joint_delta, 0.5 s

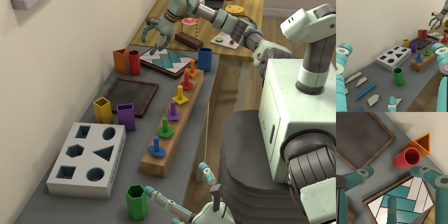R joints 21 76 4 83 -132 100 -131, 472 -632 155, 51 2 -86, 4 -100 0, 73, tips 0 -44 147, 38 22 147, -38 22 147. L joints -33 64 56 143 -76 48 -102, 343 260 302, 63 -77 -14, -69 -63 35, 142, tips 0 82 147, 71 -41 147, -71 -41 147. Torso joints 406. Base. Camera 332 760 943, 4 -77 -64, -100 -4 -2

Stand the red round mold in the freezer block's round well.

R647470384462421533587499t500501499i499500500m501500500 L500500499500500500500500 B500500500
